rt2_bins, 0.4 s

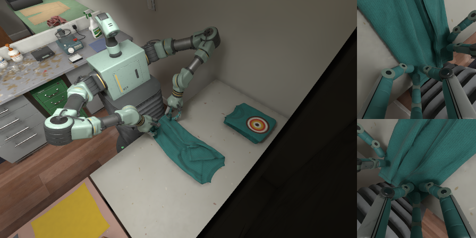R 357 -57 41, 0 43 -90, 0 -90 -43, 14, tips 0 -15 147, 13 7 147, -13 7 147. L 360 66 43, 0 -42 -91, 1 -91 42, 14, tips 0 15 146, 13 -7 146, -12 -8 146. Base. Camera 933 -335 901, -48 39 -78, 68 73 -6

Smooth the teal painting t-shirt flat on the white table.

0 128 131 116 135 129 128 230 128 128 128 128 128 128 128 128 128 125 125 116 121 128 128 230 128 128 128 128 128 128 128 128 128 128 128 128
